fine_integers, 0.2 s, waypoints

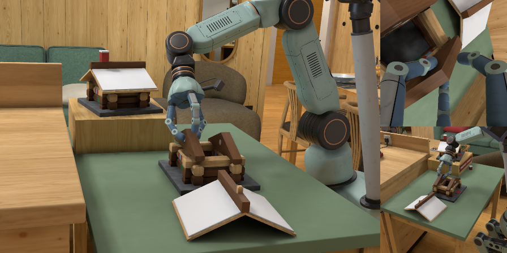R 437 254 119, -8 66 -75, 77 52 37, 33, tips 0 -20 146, 28 16 147, -18 11 146. Base. Camera 586 1374 426, -13 -96 -25, -99 12 6
43721,25376,11897,-10937,-23972,-8440,3257,0,-1978,14590,2794,1581,14687,-1795,1084,14602,0,0,0

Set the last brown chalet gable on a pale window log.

43708,25277,11296,-10945,-23976,-8437,1783,0,-1413,14347,2810,1580,14682,-1259,384,14267,3,2,0
